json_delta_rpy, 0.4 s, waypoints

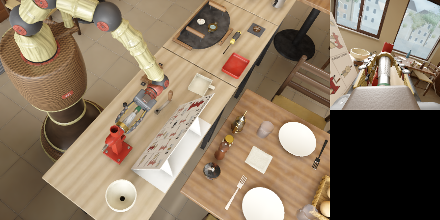R 577 102 171, 29 -96 0, -90 -27 35, 54. Base. Camera 1095 -172 1328, -35 35 -87, 63 77 5

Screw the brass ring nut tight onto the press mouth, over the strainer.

{"arm": {"position": {"x": 0.4, "y": -0.1, "z": 1.3}, "rotation": {"roll": 5.6, "pitch": -19.4, "yaw": -0.9}, "grip": 0.33}, "base": {"forward": 0.5, "left": -0.4, "turn_left": 0.0}}
